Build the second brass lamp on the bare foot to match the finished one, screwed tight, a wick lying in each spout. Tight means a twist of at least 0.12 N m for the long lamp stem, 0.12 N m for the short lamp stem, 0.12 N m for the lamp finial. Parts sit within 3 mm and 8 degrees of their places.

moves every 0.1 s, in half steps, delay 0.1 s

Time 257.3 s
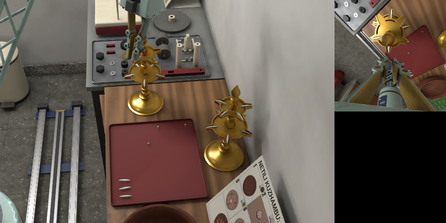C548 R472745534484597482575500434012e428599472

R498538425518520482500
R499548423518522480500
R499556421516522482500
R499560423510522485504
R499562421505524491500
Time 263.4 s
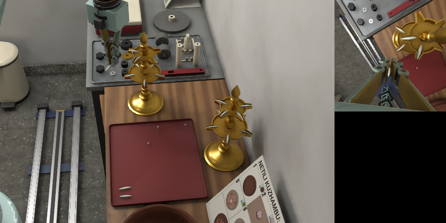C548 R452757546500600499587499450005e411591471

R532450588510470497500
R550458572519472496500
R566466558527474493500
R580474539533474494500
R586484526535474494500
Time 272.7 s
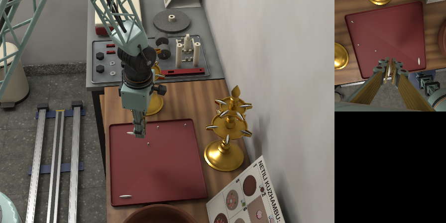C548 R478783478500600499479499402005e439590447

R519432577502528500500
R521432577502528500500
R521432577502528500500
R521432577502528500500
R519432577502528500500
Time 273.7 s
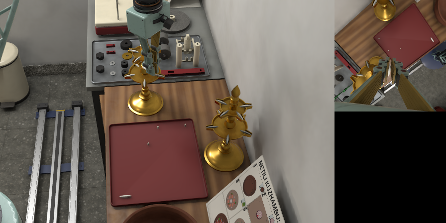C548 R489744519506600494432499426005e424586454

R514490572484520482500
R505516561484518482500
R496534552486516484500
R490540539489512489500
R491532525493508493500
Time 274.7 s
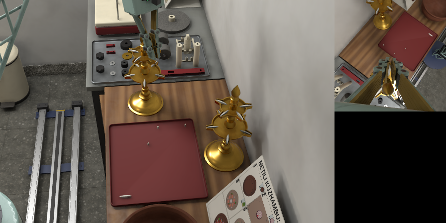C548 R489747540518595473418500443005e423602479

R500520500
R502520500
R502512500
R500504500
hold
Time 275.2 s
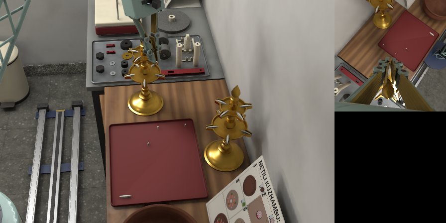C548 R490751540518595473418500443005e423603480

hold
R500500500500500500506
hold
hold
hold
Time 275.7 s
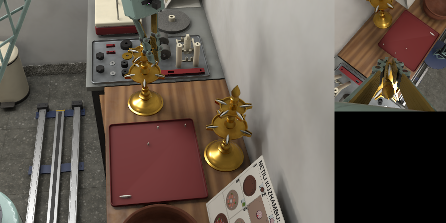C548 R490751540518595473418500443012e423603480

hold
hold
R500482498502498500500
R499464492504496502500
R495458475507492505500
R493472457513488510500
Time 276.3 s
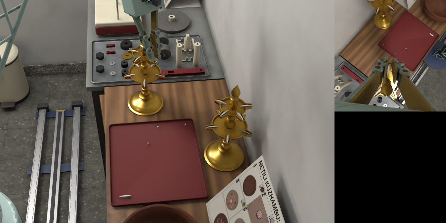C548 R489746539518595475419500441012e423601478

R489496436517484514500
R487516424520482518500
R485536418520480520500
R485544416520478520500
R485552416516478518500
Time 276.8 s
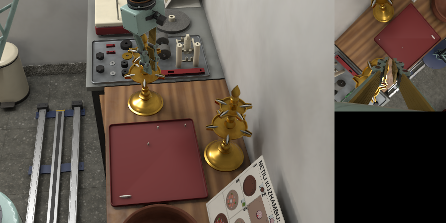C548 R486748523510599491428500430012e423588459

R485554416510478515504
R485558416503476508500
R485558416500476504500
R484558414498476502500
R486558414498476502500
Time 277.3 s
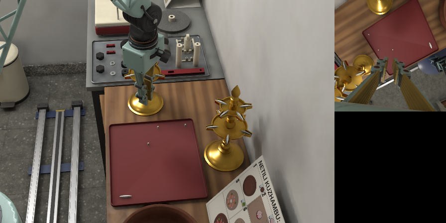C548 R482765498500600501447501415016e430586448

R483558416498476500500
R483558416498476500500
R483558416498478500500
R486558414496478500500
R486558414496476500500
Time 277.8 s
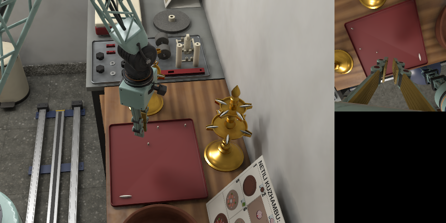C548 R478781475500600501467501405016e438588444

R483558416498476500500
R483560416498476500500
R485560416498476500500
R485562420496476500500
R486564426496478500500
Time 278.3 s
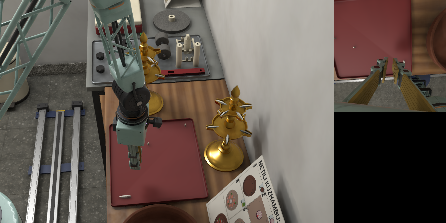C548 R474797452500600501490501401016e452595439

R487562440498480500500
R491556453500482502500
R499542472498488502500
R502532486498492500500
R500518498
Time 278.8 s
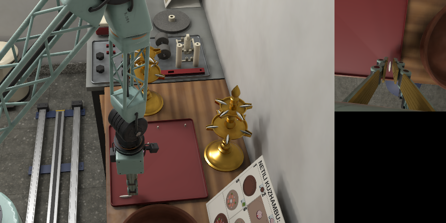C548 R472811439500600501505501400016e469608437

hold
hold
R500500500
R500504500
R500522500500502500500
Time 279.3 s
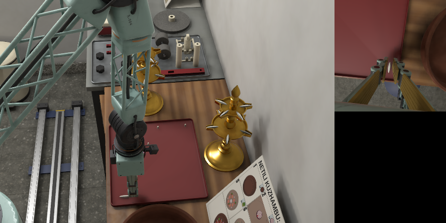C548 R472813439500600500506500400016e471610438

R500538500
R500534498500502500500
R500516498
R500504500
hold
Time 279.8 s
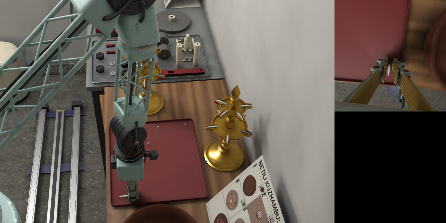C548 R472819439500600500505500400016e476617441

R500502500500500500491
hold
hold
hold
hold
hold
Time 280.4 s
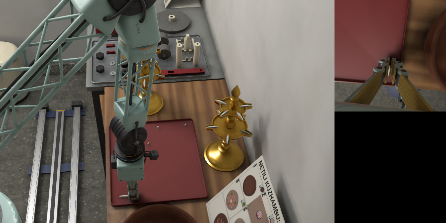C548 R472819439500600500505500400005e476617441

R500480504
R503458510
R509436531500498500500
R518432552500496500500
R524430573498494500500
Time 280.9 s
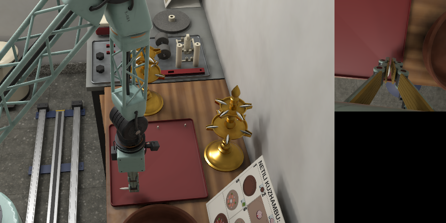C548 R473812442500600501505501400005e469609440

R527432582500494502500
R528438588500492502500
R528440590502492500500
R528440592502494500500
R528438590502494500500
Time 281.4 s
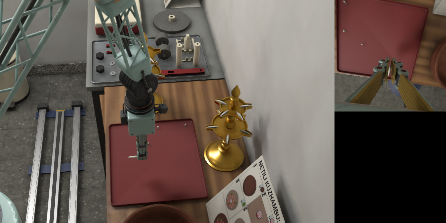C548 R480792465500600499512499401005e451596444

R528440590502494500500
R528440590502494500500
R530440590504494500500
R530440590504494500500
R530438590502494500500
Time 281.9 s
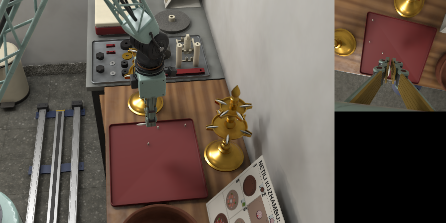C548 R488776488500600499517499401005e441591448

R530440592502492500500
R530440590
R528440588504494498500
R528440590504492498500
R528440592502492500500
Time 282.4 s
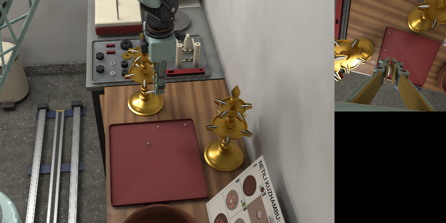C548 R494761509500600499522499402005e436591453

R528442592502494500500
R524446593504494496500
R517448595508494487500
R511452598509494473500
R497462596512494467500
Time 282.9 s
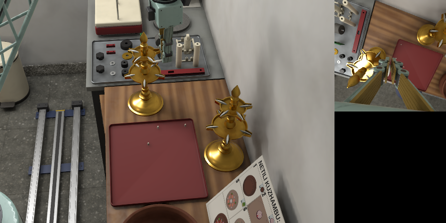C548 R501744536505600501529499404005e433594460

R481478592512494467500
R475504578511494471500
R471526561511494475500
R480538536510496481500
R490536519508498487500
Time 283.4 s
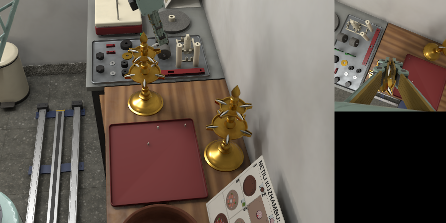C548 R496743556529595509533499406005e420593468

R497524508
hold
hold
hold
hold
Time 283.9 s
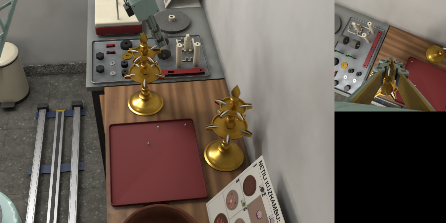C548 R495747557533594511533500406005e419593470

hold
R500512498
R500520498
R500520500
R500512500
hold
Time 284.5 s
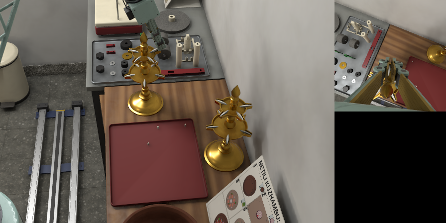C548 R495751557532594511533500406005e420595471

R500502500
hold
hold
R500500500500500500506
hold
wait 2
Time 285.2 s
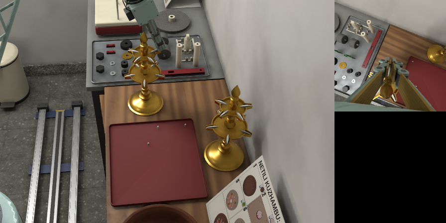C548 R495751557532594511533500406006e420595471

hold
hold
R502484498
R505464494498500504500
R514442485495500511500
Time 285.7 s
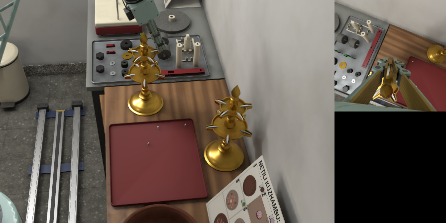C548 R495750557533594511533500406012e420594471

R523434478494500521540
R532428469491500527540
R535424462491500529540
R539424460490500531534
R539428460491500529500
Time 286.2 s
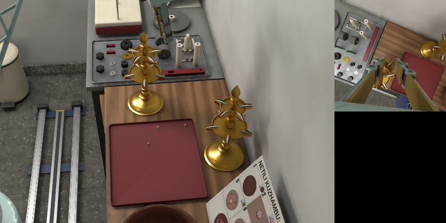C548 R500734551519598506533500406033e425592463

R536440466492500521500
R530450469494500513500
R523462476
R516474484498500502500
R507488491
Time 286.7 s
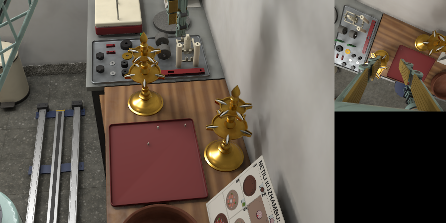C548 R510717541500600501534501406060e434594459

R504496496
hold
hold
hold
hold
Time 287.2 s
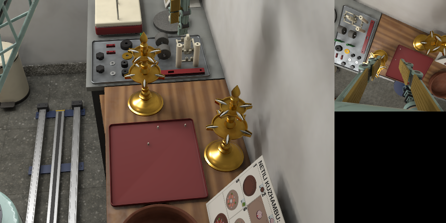C548 R511715540500600500534500406060e434593458

hold
hold
hold
hold
hold
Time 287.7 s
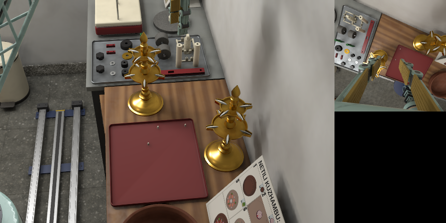C548 R511715540500600500534500406060e434593458

hold
hold
hold
hold
hold
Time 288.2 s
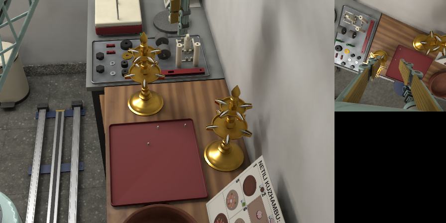C548 R511715540500600500534500406060e434593458

done
